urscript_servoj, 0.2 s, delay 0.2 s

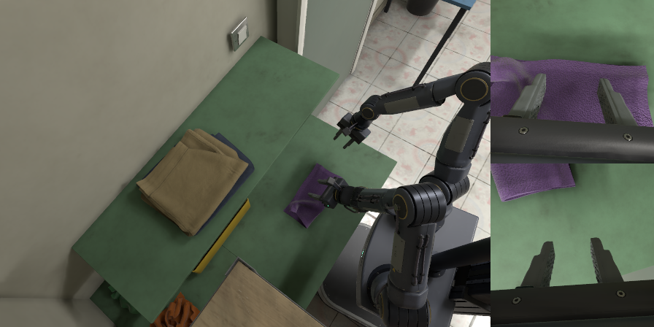R joints 30 16 11 119 -10 30 -88, 409 -299 902, 25 21 -95, 93 -31 17, 40. L joints -67 61 -21 117 62 -28 -21, 422 -92 851, 70 -11 -71, -16 -99 0, 58. Torso joints 501. Base. Camera 374 346 2070, 26 -31 -91, -88 -47 -10
servoj([0.5303, 0.2755, 0.1860, 2.0734, -0.1672, 0.5217, -1.5441]) # right
rq_move(162) # right
servoj([-1.1738, 1.0611, -0.3607, 2.0464, 1.0884, -0.4808, -0.3703]) # left
rq_move(120) # left
set_torso([0.501])
set_base([0.000, 0.000, 0.0000])

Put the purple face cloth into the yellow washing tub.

servoj([-1.1100, 1.1597, -0.3021, 2.0236, 0.9791, -0.5573, -0.2519]) # left
set_base([0.000, 0.000, 0.0002])
